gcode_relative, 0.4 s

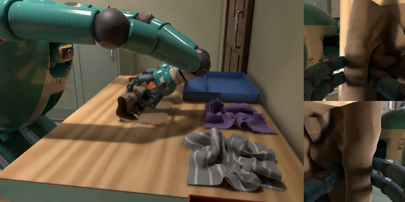R 426 -66 54, -88 0 -48, -48 0 88, 33, tips 0 -26 145, 12 25 146, -12 23 146. L 429 55 54, -88 0 -47, 47 0 -88, 17, tips 0 18 145, 12 -16 147, -12 -16 147. Base. Camera 614 -861 318, -15 93 -32, 99 16 -1

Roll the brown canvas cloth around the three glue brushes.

T1 G91 G1 X2.2 Y-0.3 Z-1.0 A-0.2 B0.7 C-0.1 S18.6
T2 G91 G1 X2.5 Y-0.3 Z-0.8 A0.1 B0.3 C0.0 S15.7
